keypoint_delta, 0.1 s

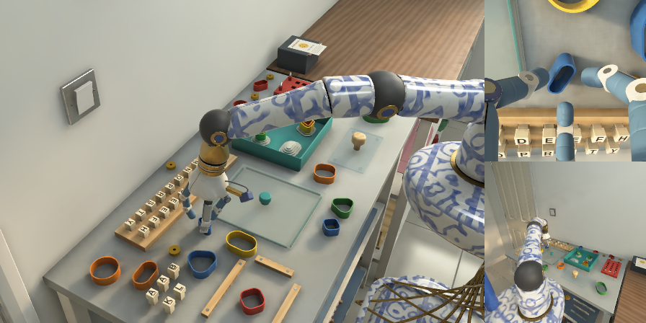R -76 826 796, -15 99 -3, -81 -14 -56, 36, tips 0 -26 146, 23 13 146, -23 13 147. Base. Camera 864, 1 64 77, 100 -2 0

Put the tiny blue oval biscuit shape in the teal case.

R500513501496500497504501502t500500500i499500500m500500500 B500500500
